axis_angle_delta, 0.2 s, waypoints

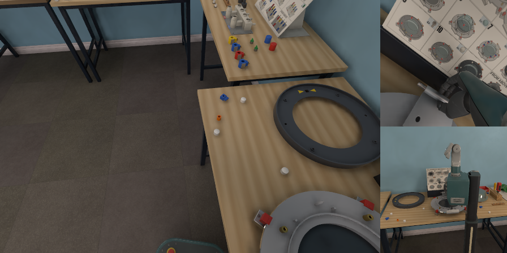R 182 -598 894, 0 0 -100, 25 -97 0, 13, tips 14 36 124, 23 64 125, 6 64 125, -10 43 55, -22 42 51. Base. Camera 121 3 1441, 57 8 -82, 13 -99 0

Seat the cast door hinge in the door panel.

position: 0.0 -0.5 0.1; rotation: -0.81 -0.59 0.00 2.4; gripper: 0.0; thumb: 0.2 1.9 -0.7; index: -0.1 -0.9 -0.3; middle: 0.0 -0.9 -0.4; ring: 0.0 0.0 0.0; little: 0.0 0.0 0.0
base: 0.0 0.0 0.0
